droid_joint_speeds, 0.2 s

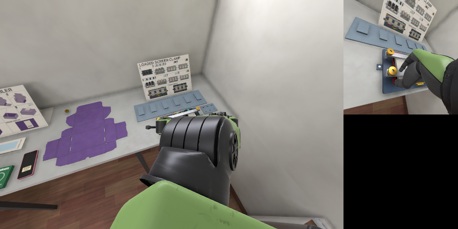R joints -28 42 106 -78 100, 280 -467 69, 0 0 -100, 18 -98 0, 16, tips 15 25 124, 15 68 125, 6 43 74, -10 40 66. Torso joints 855. Base. Head -68 53. Camera 80 -70 803, 22 -56 -79, -93 -37 0

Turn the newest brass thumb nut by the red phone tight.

[0.03, -0.02, -0.02, -0.01, -0.03, 0.83, 0.000, 0.000, 0.000, 0.000, 0.000, 0.000, 0.000, 0.000, 0.000, 0.000, 0.000, 0.000, 0.000, 0.000, 0.000, 0.00, 0.00, 0.00]
